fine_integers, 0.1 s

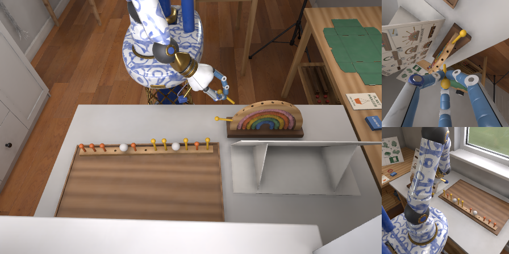R 347 284 213, -3 67 -74, -100 -8 -3, 3, tips 0 -10 146, 8 5 147, -8 4 146. Base. Camera 939 229 836, -59 -6 -81, -4 100 -4
34657,28383,21313,-18749,17008,6914,310,0,-999,14579,828,475,14652,-816,402,14648,0,0,0

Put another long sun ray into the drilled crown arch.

35204,30330,19835,-17933,17287,7146,0,0,-334,14234,-64,-27,14130,202,-89,14078,7,-10,0
